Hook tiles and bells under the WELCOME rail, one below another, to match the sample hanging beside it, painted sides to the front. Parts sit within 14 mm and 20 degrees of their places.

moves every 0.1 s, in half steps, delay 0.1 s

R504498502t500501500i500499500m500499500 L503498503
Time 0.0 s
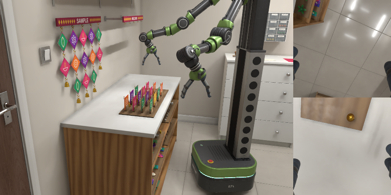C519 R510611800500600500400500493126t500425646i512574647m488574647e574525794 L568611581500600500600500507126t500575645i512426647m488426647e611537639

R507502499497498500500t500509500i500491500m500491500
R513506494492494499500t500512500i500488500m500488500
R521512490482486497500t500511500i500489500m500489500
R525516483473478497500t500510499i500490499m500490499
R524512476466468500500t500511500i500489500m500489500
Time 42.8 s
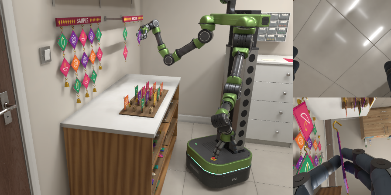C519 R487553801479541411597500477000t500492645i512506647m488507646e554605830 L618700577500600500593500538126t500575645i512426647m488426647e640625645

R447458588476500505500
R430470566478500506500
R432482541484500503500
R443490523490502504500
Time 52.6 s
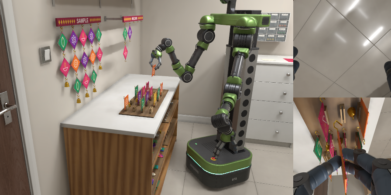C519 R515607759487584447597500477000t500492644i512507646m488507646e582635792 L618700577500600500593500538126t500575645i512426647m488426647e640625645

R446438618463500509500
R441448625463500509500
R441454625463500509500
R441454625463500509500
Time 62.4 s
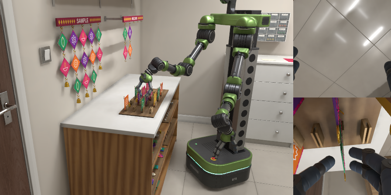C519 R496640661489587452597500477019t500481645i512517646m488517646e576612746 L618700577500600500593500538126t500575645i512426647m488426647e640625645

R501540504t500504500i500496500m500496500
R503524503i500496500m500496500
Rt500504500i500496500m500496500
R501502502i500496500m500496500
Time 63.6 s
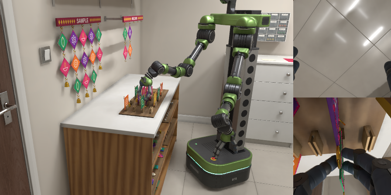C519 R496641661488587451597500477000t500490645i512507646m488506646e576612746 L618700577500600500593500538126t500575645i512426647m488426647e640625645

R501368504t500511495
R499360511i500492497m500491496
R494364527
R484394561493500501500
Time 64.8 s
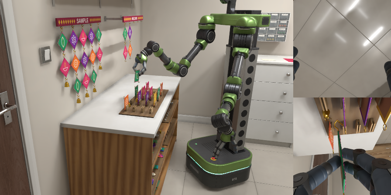C519 R485608699485577438597500476000t500491644i512506646m488506646e568619767 L618700577500600500593500538126t500575645i512426647m488426647e640625645

R469502644483500504500
R476502643483500504500
R483504645483500504500
R490504644481500503500
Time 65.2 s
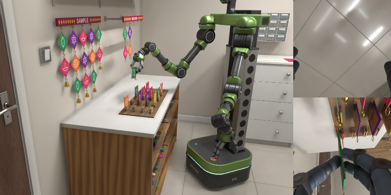C519 R479609722483570431597500477000t500491644i512506646m488506646e569625781 L618700577500600500593500538126t500575645i512426647m488426647e640625645

R494504646481500503500
R502504646480500504500
R510504645480500504500
R517504644481500506500
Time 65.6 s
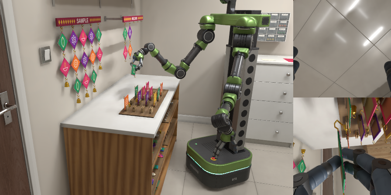C519 R478609746482562424597500477000t500491644i512506646m488506646e573630795 L618700577500600500593500538126t500575645i512426647m488426647e640625645

R521502643481498506500
R525504642481498506500
R527504644480500504500
R528504642481500503500
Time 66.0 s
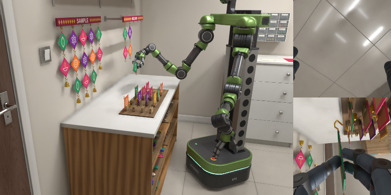C519 R482610770480553417597500477000t500491644i512506646m488506646e579633806 L618700577500600500593500538126t500575645i512426647m488426647e640625645

R525504642481500503500i500491496
R524506641480500504500
R517510639480500504500
R498520629478500506500
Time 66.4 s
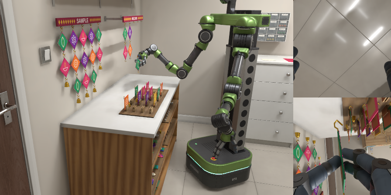C519 R486611793479542412597500477000t500491644i512506646m488506646e583634816 L618700577500600500593500538126t500575645i512426647m488426647e640625645

R474532613478500506500
R447542586481500506500
R433548560483500504500
R435542535487500503500
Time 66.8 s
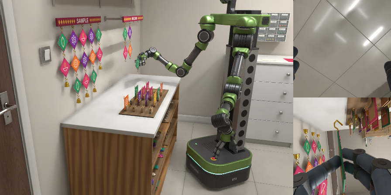C519 R481616811478531407597500477000t500491644i512506646m488506646e580631823 L618700577500600500593500538126t500575645i512426647m488426647e640625645

R449532520491500502500
R469518511
hold
hold
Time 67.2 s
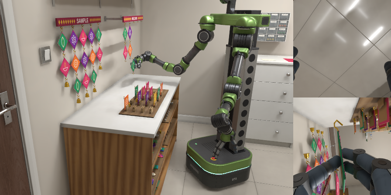C519 R473621815479526406598500478000t500491644i512506646m488506646e576628825 L617700577500600500593500538126t500575645i512426647m488426647e640625645

hold
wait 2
R502498499
R503498497
hold
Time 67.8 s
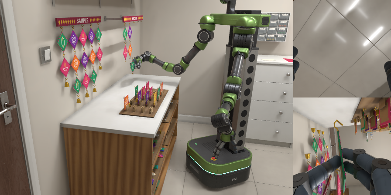C519 R472621814478526406597500477000t500491644i512506646m488506646e576628825 L618700577500600500593500538126t500575645i512426647m488426647e640625645

hold
hold
R495500504497498500500
R489502509496498501500
R479502513
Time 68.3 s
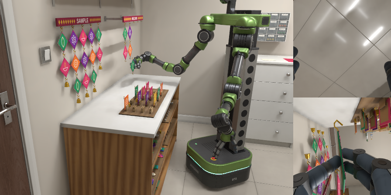C519 R472621814479526406598500478000t500491644i512506646m488506646e575627825 L618700577500600500593500538126t500575645i512426647m488426647e640625645

R475504511
R480506507
R487510503
R491514502
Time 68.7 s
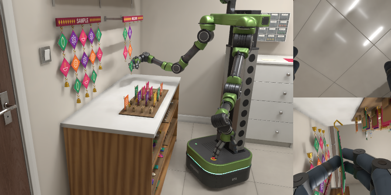C519 R468622816479524405598500478000t500491644i512506646m488506646e572625827 L617700577500600500593500538126t500575645i512426647m488426647e640625645

R494512502
R494508502
hold
hold
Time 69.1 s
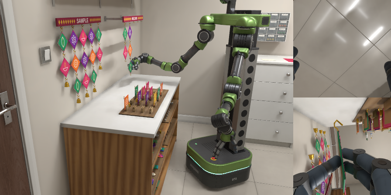C519 R467625816479524405598500478000t500491644i512506646m488506646e572624827 L618700577500600500593500538126t500575645i512426647m488426647e640625645

R503498500
hold
Rt500509497m500490496
Rt500505498i500495498m500495498
R501500502t500500499i500500501m500501500
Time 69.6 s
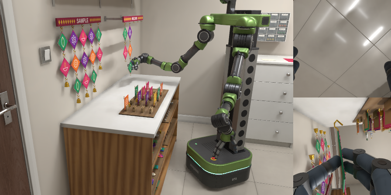C519 R467625816479524405598500478000t500491645i512506646m488505646e572624827 L618700577500600500593500538126t500575645i512426647m488426647e640625645

Rt500499500i500502500m500502500
Rt500498500i500503500m500503500
R504502507500502500500t500497500i500504499m500504500
R508508522500506500500t500491500i500509500m500510500
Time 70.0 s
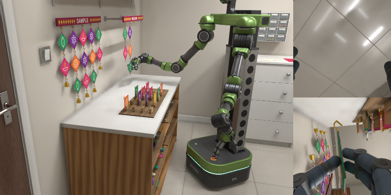C519 R467625817479524405598500478003t500489644i512509646m488509646e572624827 L618700577500600500593500538126t500575645i512426647m488426647e640625645

R515514545500512500500t500487500i500514500m500514500
R524522567500520500500t500490501m500512500
R545524564t500494501
R576522542500504500500
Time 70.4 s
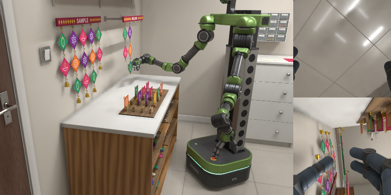C519 R470628826471524408595500470028t500477645i512522646m488522646e577627828 L617700577500600500593500538126t500575645i512426647m488426647e640625645

R602504504503492500500
R614480470507488499500t500499500m500501500
R609458440511488498500
R597444413517492496500
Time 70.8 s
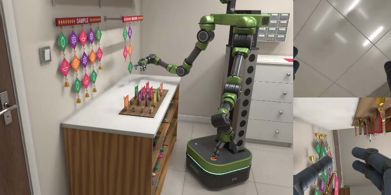C519 R487627824475528407596500474030t500476645i512523646m488523646e588634824 L618700577500600500593500538126t500575645i512426647m488426647e640625645

R574448390519496494500
R552462373522498494500
R531480362522498494500
R520490355520498496500
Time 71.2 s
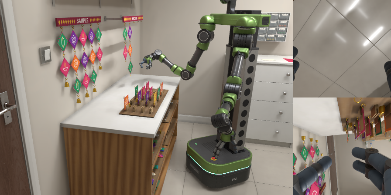C519 R497621804477540411597500475031t500476645i512523646m488523646e595639815 L618700577500600500593500538126t500575645i512426647m488426647e640625645

R515496355519498494500
R515498355519498494500
R515498355520498496500
R515500355520498496500
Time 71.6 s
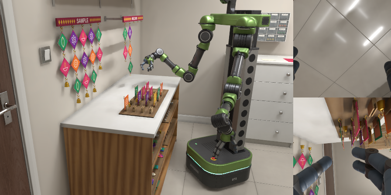C519 R499621779479551416597500476031t500476645i512523646m488523647e597641806 L618700577500600500593500538126t500575645i512426647m488426647e640625645

R515500355520500496500
R515500355520500496500
R515498355520500496500
R512498355520500496500
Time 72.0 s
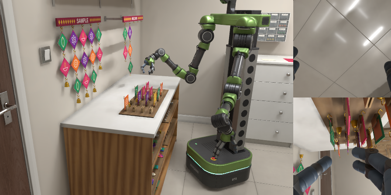C519 R501621755481561423597500476031t500476645i512523646m488523647e596641798 L618700577500600500593500538126t500575645i512426647m488426647e640625645

R512498355520500496500
R512500355520500496500
R515498355520498496500
R515500355520498496500
